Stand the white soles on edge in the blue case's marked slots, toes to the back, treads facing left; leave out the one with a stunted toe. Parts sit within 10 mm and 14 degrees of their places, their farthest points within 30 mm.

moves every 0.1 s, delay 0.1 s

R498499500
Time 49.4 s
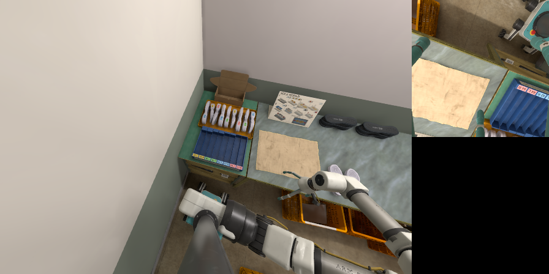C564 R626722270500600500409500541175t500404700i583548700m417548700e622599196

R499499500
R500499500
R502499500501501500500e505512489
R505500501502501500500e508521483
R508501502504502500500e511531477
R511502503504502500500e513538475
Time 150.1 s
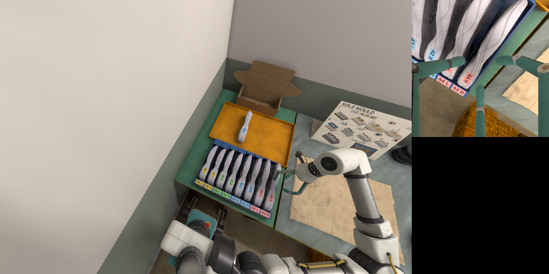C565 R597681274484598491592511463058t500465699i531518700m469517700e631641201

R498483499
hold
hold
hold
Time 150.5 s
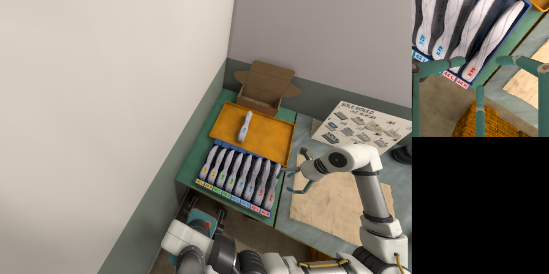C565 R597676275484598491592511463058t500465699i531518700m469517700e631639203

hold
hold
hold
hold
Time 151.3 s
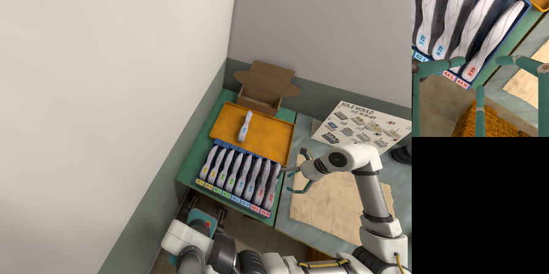C565 R597676274484598491592511463058t500465699i531518700m469517700e631639202

hold
hold
hold
hold
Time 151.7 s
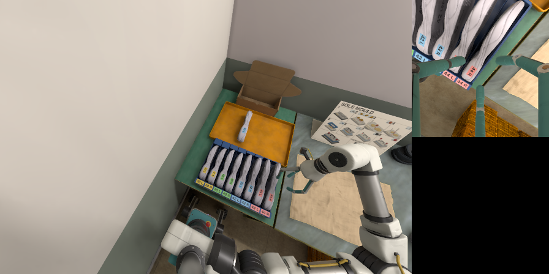C565 R597676274484598491592511463058t500465699i531518700m469517700e631639202

done
